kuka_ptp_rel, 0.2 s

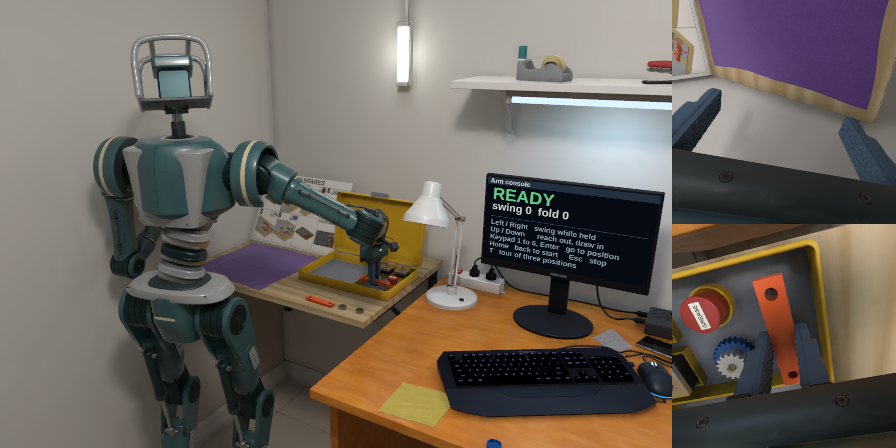R joints 5 64 -20 94 63 -79 -62, 371 -462 52, 0 0 -100, -96 27 0, 21. L joints -2 4 -4 129 7 -92 69, 427 196 146, 56 -11 -82, -71 45 -54, 110. Torso joints 468. Base. Camera -1352 -874 813, 91 28 -31, 29 -96 -2

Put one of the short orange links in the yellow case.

R: PTP_REL {A1 0.09, A2 -1.38, A3 -0.96, A4 -1.65, A5 -1.20, A6 1.25, A7 -0.63}
R: GRIP(9.9)
